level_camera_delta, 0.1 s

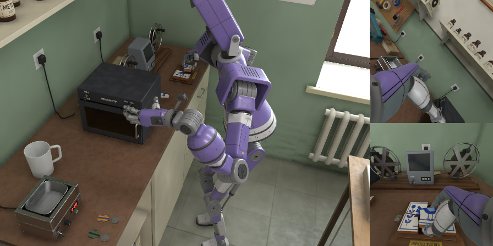R 72 1146 1955, -29 82 -49, -87 0 50, 31, tips 16 15 124, 15 77 125, 6 45 63, -11 43 55. L -124 784 1058, -41 17 90, 90 -11 43, 96, tips 15 12 123, 21 -106 124, 4 -106 125, -13 -107 122. Base. Camera 1205, 3 63 77, 100 -4 0

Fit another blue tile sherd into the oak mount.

R499502495499495499485t502519497i502481497m500500500r500500500 L500500500 B500500500
